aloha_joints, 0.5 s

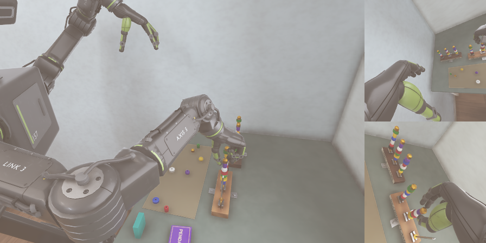R joints 84 36 -80 82 62 -67 39, 628 -166 139, 0 0 -100, 99 17 0, 22, tips 15 28 124, 24 65 125, 6 66 125, -10 41 66, -22 39 59. L joints 137 39 -89 102 -81 96 -117, 425 141 438, 0 0 -100, -100 0 0, 96, tips 15 12 123, 21 -106 124, 4 -106 125, -13 -107 122, -28 -104 102. Torso joints 374. Base. Camera 393 -632 544, 19 86 -47, 97 -24 -4
[2.392, 0.689, -1.556, 1.772, -1.414, 1.667, -2.049, 1.00, 0.015, 0.012, 0.123, 0.021, -0.106, 0.124, 0.004, -0.106, 0.125, -0.013, -0.107, 0.122, -0.028, -0.104, 0.102, 1.470, 0.632, -1.390, 1.434, 1.082, -1.162, 0.678, 0.23, 0.015, 0.028, 0.124, 0.024, 0.065, 0.125, 0.006, 0.066, 0.125, -0.010, 0.041, 0.066, -0.022, 0.039, 0.059, 0.374, 0.000, 0.000, 0.000]

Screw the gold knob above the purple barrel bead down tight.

[2.392, 0.689, -1.556, 1.772, -1.413, 1.667, -2.049, 1.00, 0.015, 0.012, 0.123, 0.021, -0.106, 0.124, 0.004, -0.106, 0.125, -0.013, -0.107, 0.122, -0.028, -0.104, 0.102, 1.471, 0.638, -1.387, 1.445, 1.082, -1.164, 0.682, 0.12, 0.015, 0.033, 0.124, 0.024, 0.060, 0.125, 0.006, 0.057, 0.125, -0.010, 0.041, 0.066, -0.021, 0.039, 0.060, 0.374, 0.000, 0.000, 0.000]
